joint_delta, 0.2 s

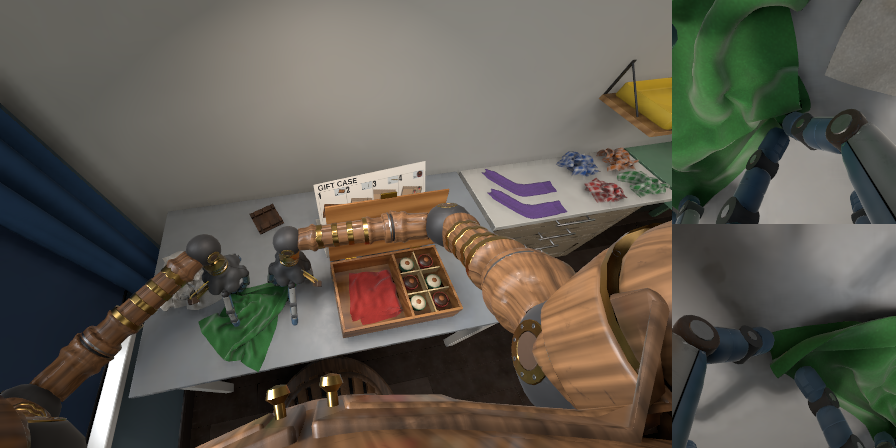R joints 26 52 -108 100 49 -77 -6, 489 76 33, 0 11 -99, 1 99 11, 33, tips 0 -26 177, 144 0 159, 0 27 177, -144 0 159. L joints 77 47 -115 114 41 -90 -44, 494 260 48, 0 0 -100, 1 100 0, 0, tips 0 12 179, 115 0 177, 0 -7 179, -115 0 177. Torso joints 503. Base. Camera 106 -12 936, 55 -11 -83, -19 -98 0

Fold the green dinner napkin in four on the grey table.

R505493504499500517492507t500495502i502500498m500503502r499500498 L500500500500500500500501t500484490i500500500m500523484r500500500 B500500500
